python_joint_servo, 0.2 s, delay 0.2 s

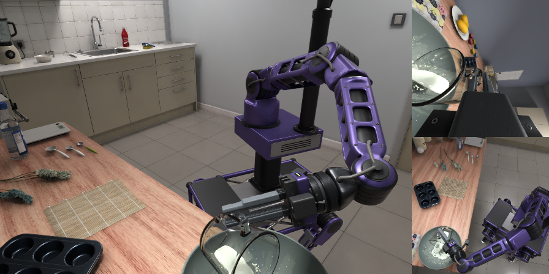R joints -92 65 -36 62 -50 69 41, 418 559 219, 94 -26 -21, 12 -33 94, 11. Torso joints 57. Camera 579 891 542, -31 -85 -43, -94 35 -3
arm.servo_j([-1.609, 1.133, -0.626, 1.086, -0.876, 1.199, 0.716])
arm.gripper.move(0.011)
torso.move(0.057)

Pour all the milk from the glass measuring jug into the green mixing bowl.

arm.servo_j([-1.596, 1.202, -0.630, 0.969, -0.906, 1.287, 0.586])
arm.gripper.move(0.000)
